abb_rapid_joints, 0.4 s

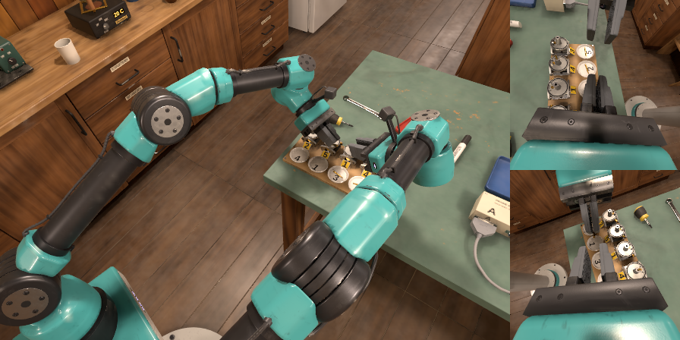R joints -6 60 43 43 77 85, 806 -51 1027, -1 88 -47, 100 1 0, 18. L joints -7 61 47 44 72 83, 802 30 996, 1 -88 -47, -100 -1 0, 4. Camera 293 -331 1692, 33 50 -80, 75 -65 -9
T_ROB_R: MoveAbsJ [-5.9,60.5,42.8,42.9,76.6,85.1], vmax, fine, tool0;
T_ROB_R: g_MoveTo 17.7;
T_ROB_L: MoveAbsJ [-6.5,61.3,46.8,44.3,71.8,82.9], vmax, fine, tool0;
T_ROB_L: g_MoveTo 3.8;

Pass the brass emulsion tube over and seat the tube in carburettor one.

T_ROB_R: MoveAbsJ [-7.3,60.7,43.6,42.8,74.5,85.5], vmax, fine, tool0;
T_ROB_L: MoveAbsJ [-4.8,62.6,43.0,57.6,77.5,79.6], vmax, fine, tool0;
T_ROB_L: g_MoveTo 0.0;
